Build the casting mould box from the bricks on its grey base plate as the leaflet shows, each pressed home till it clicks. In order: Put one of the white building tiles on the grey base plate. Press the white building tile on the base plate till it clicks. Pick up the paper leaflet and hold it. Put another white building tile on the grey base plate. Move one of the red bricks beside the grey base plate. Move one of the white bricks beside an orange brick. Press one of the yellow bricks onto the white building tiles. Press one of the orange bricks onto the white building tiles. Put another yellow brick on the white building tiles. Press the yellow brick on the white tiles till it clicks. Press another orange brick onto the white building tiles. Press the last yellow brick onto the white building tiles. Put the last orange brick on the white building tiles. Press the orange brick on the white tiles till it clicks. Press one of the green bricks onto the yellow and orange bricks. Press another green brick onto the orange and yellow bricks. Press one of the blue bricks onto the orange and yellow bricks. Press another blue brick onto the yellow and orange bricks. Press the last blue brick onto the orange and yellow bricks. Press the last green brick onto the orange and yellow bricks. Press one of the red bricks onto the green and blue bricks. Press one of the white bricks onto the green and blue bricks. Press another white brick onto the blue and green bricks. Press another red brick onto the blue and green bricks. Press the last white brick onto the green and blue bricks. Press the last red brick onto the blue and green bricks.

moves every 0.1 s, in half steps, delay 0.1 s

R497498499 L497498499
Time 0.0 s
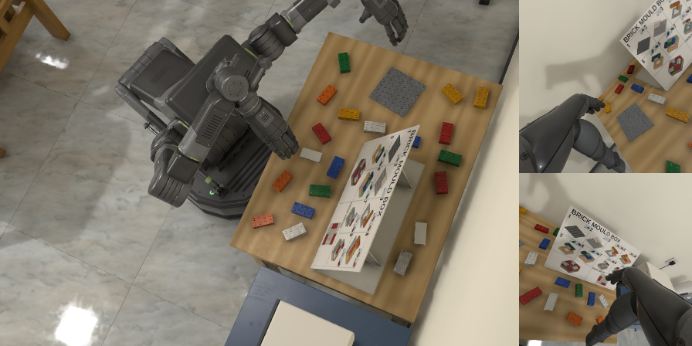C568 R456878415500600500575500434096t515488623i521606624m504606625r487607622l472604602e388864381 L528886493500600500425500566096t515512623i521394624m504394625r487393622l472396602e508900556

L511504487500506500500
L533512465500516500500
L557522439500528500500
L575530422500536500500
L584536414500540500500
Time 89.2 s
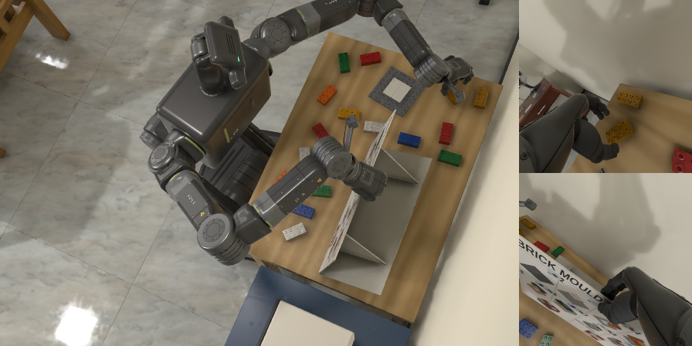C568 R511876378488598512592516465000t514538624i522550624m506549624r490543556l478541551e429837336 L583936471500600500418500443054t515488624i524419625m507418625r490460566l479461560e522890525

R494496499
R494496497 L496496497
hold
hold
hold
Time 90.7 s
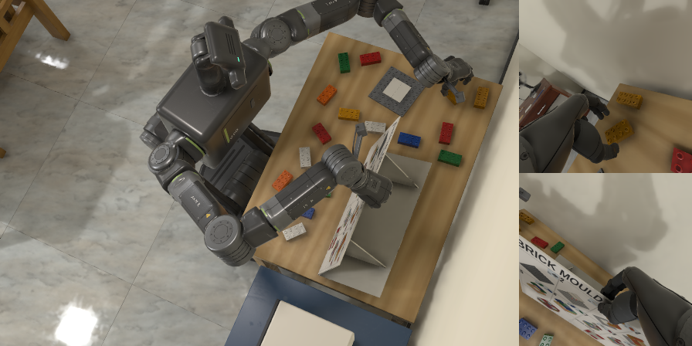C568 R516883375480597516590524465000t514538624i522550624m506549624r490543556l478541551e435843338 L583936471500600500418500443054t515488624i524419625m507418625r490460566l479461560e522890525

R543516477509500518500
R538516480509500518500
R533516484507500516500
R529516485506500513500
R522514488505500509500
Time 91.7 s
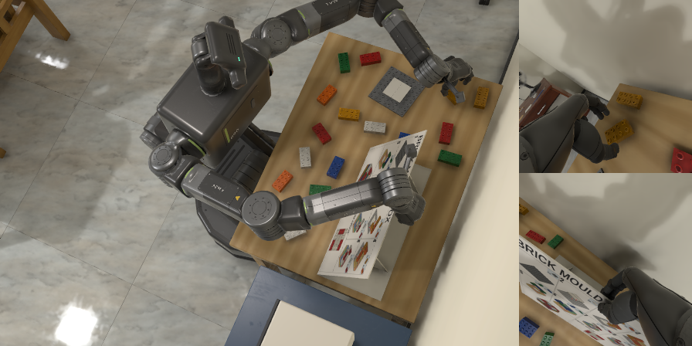C568 R529890369461588525583546468000t514538624i522550624m506549624r490543556l478541551e451850352 L583936471500600500418500443054t515488624i524419625m507418625r490460566l479461560e522890525

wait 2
Rt500516495i499493497m500491495 L498506500
Rt500501500i500500501m500499500 L496514499
Rt500499500i500501500m500501500 L496512499
Rt499499499i500502499m499501499
Rt499499499i500502499m500502499
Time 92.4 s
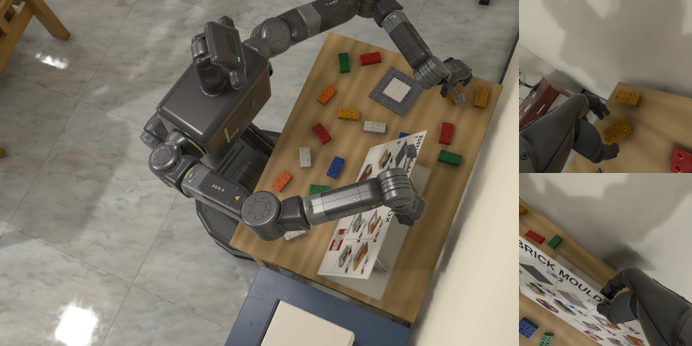C568 R529889368461589525583546468001t515535625i522551625m506550625r490543556l478541551e451850352 L583939471500600500418500443054t515488624i524419625m507418625r490460566l479461560e522891525

Rt499498500i500503500m500502500
Rt500492500i500509501m500513500r500498503l500499501
R498496500t500488500i501515501m499517501r500499503l501498505
R502486498t501485500i501518501m499519501r500498506l500499504
R507474497t501484500i501519500m500518500r500500504l500499503
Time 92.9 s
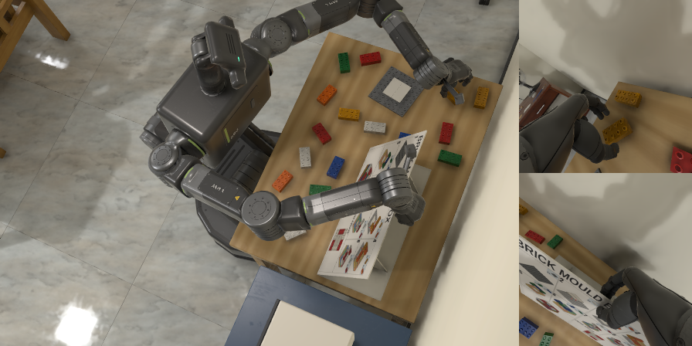C568 R529889368461589525583546468025t514525624i523565625m506566625r490542559l478540554e451850353 L583938471500600500418500443054t515488624i524419625m507418625r490460566l479461560e522891525

R509462495i500513500m500513500r500500502l500500502
R505454497t500494500r500500502
R496448499i500503500r500500502l501500502
R484448499r500500502
R478460476495500491500r500500502l500500502e476474475
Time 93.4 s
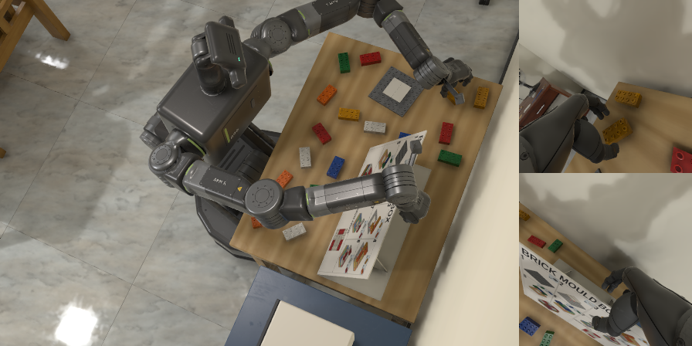C568 R531879368461589525583545468054t515512624i523581625m506581625r490541564l479539558e453845359 L583939471500600500418500443054t515488624i524419625m507418625r490460566l479461560e522891525

R471478448489500482500e448476436
R454488437484500477500r500499501l500500501
R437490444482500474500r500499501
R424488460483500473500
R411488484483500471500 L498498502
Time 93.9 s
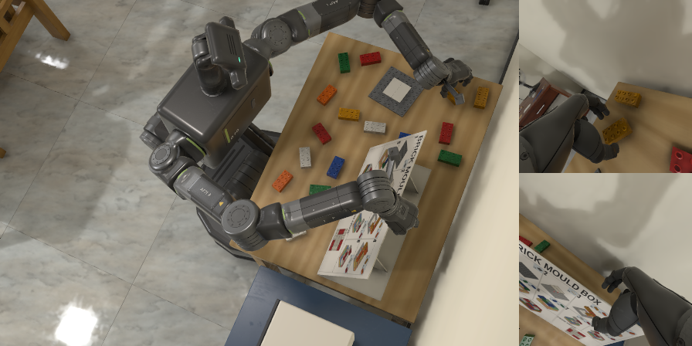C568 R521875355477596515589527464055t515512624i523581625m506581625r490540566l478539559e432840338 L583938471500600500418500443054t515488624i524419625m507418625r490460566l479461560e522891525

R402490503481498470500
R407494510482498474500e397494451
R423496509487500481500e420494470
R454498506494500489500e456496486
R481500503
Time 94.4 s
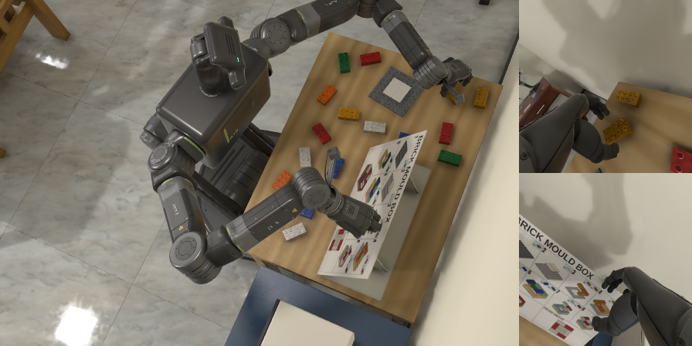C568 R501873355500600501592500462055t515512624i523581625m506581625r490540566l478539559e409839326 L583938471500600500418500443054t515488624i524419625m507418625r490460566l479461560e522891525

hold
R496498499500500502500
hold
hold
hold
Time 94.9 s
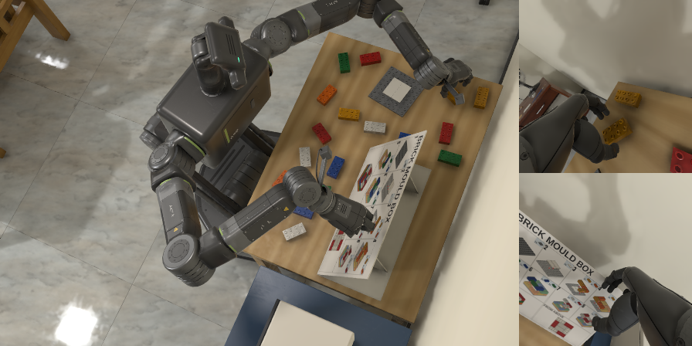C568 R500873355500600500593500462055t515512624i523581625m506581625r490540566l478539559e408839326 L583939471500600500418500443054t515488624i524419625m507418625r490460566l479461560e522891525

R498498500
Le498510498
Le495526495
Le493538493
Le492542490
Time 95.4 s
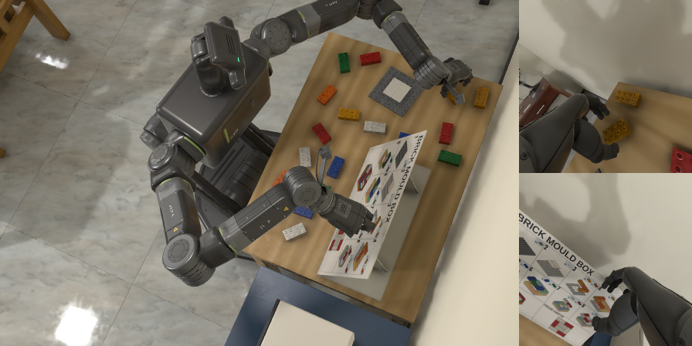C568 R500873355500600500593500462055t515512624i523581625m506581625r490540566l478539559e409839326 L583938471500600500418500443054t515488624i524419625m507418625r490460566l479461560e521895525

Le490546486
L498496500e489548484
Le487550479
Le486552477
Le484554473
